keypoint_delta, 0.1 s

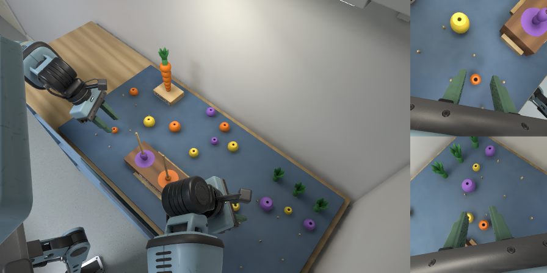R 99 657 215, 58 80 15, 24 1 -97, 36. L -281 709 509, 46 88 -10, -19 -1 -98, 42. Base. Camera 774, 2 84 55, 100 -3 0

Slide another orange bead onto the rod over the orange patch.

R500500500 L500525501 B500500500
